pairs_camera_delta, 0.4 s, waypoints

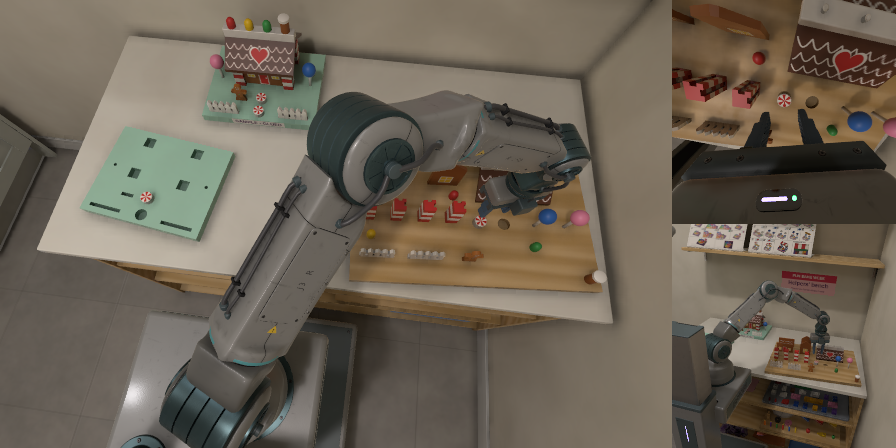R 336 -32 743, 0 34 94, 98 -20 7, 39. Base. Camera 797, 0 -34 -94

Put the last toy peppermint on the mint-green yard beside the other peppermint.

position x=+2 y=+25 z=+69 rotation rx=-0.3 ry=+1.2 rz=+2.2 | base forward=+0 left=+0 turn_left=+0.0
